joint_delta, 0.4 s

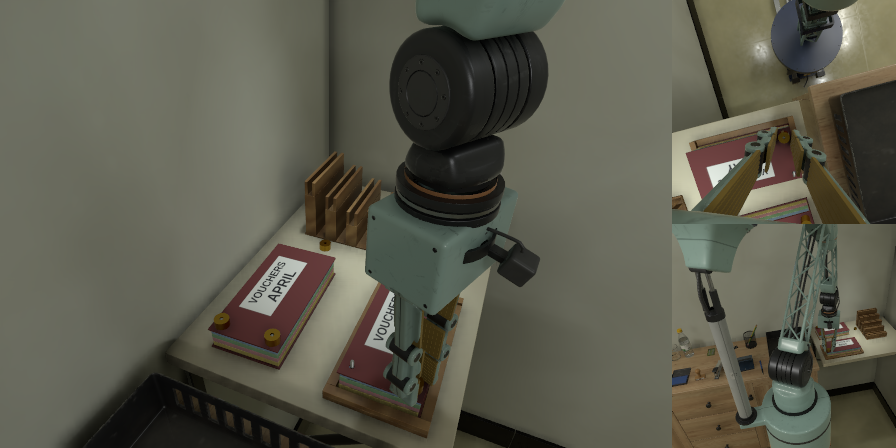R joints 33 35 137 1 7 169, 464 -278 74, 0 0 -100, 37 93 0, 28. Torso joints 143. Camera 423 61 510, 33 -76 -57, -92 -40 1

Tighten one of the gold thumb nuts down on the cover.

R500500500495500375500
